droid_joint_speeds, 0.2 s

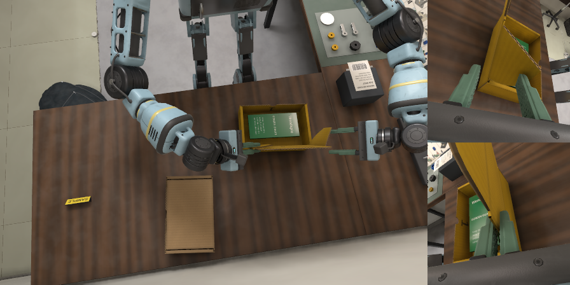R joints 77 22 -52 76 100 -70 -41, 555 -6 162, -9 83 -56, 95 -10 -30, 5. L joints 88 36 -63 52 123 -93 -75, 574 230 164, -24 -79 -56, -96 9 28, 50. Torso joints 438. Base. Camera 747 -172 1008, -26 5 -96, 16 99 1

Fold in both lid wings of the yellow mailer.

[0.00, 0.00, 0.00, 0.00, 0.00, 0.00, 0.00, 1.00, -0.10, 0.01, 0.04, 0.43, -0.04, 0.25, 0.31, 0.56, 0.000, 0.000, 0.000, 0.00]
